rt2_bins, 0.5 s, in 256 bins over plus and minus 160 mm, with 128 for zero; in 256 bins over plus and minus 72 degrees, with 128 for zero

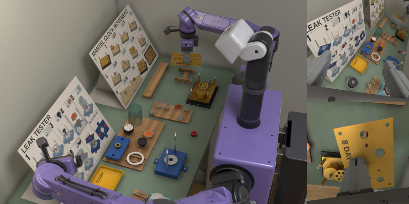R 352 -638 145, 0 0 -100, 18 -98 0, 2. L 563 193 343, 19 -85 -50, -94 -30 16, 94. Base. Camera 51 1129 1461, 19 -73 -66, -97 -24 0

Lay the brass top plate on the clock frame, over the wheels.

0 117 138 130 128 128 163 254 128 128 128 128 128 128 0 128 128 128
